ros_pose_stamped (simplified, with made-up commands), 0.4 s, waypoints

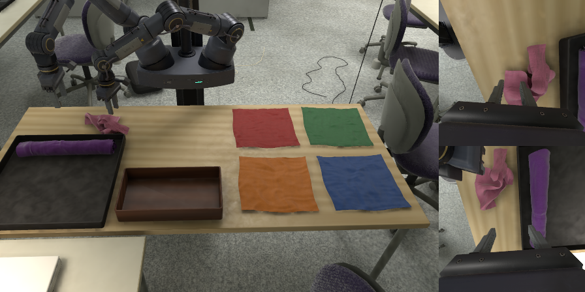R 458 -463 182, 0 0 -100, 100 -1 0, 70. L 363 -305 64, 0 0 -100, 95 -32 0, 34. Base. Camera 1567 88 927, -74 4 -67, 4 100 1
right_pose: {position: {x: 0.4584, y: -0.4629, z: 0.1824}, orientation: {x: -0.709, y: -0.705, z: 0.000, w: 0.001}}
right_gripper: {position: 0.0704}
left_pose: {position: {x: 0.3626, y: -0.3051, z: 0.0642}, orientation: {x: -0.813, y: -0.582, z: 0.003, w: 0.000}}
left_gripper: {position: 0.0338}
base: {forward: 0.0000, left: 0.0000, turn_left: 0.000}

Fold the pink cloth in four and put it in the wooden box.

right_pose: {position: {x: 0.4586, y: -0.4630, z: 0.1822}, orientation: {x: -0.709, y: -0.705, z: 0.000, w: 0.001}}
left_pose: {position: {x: 0.3645, y: -0.3065, z: 0.0131}, orientation: {x: -0.813, y: -0.582, z: 0.003, w: 0.000}}
base: {forward: -0.0001, left: -0.0001, turn_left: 0.000}
